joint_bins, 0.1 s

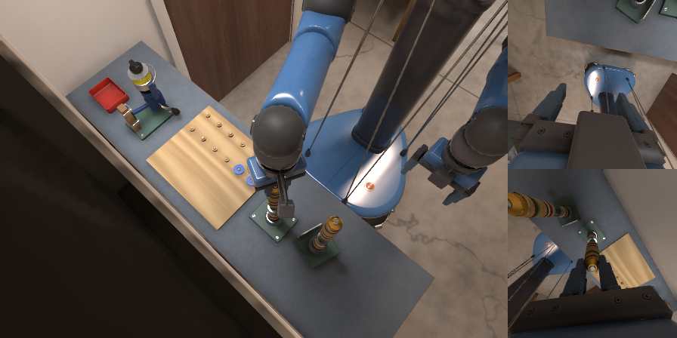R joints -25 35 70 0 -105 142, 586 15 273, 0 0 -100, 89 -46 0, 25. L joints 5 -14 125 0 -111 -5, 338 240 222, 0 0 -100, 0 -100 0, 94. Torso joints 822. Base. Camera 759 161 892, -25 -30 -92, -70 72 -5

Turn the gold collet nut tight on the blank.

128 127 129 128 128 130 136 128 128 128 128 128 128 255 128 128 128 128
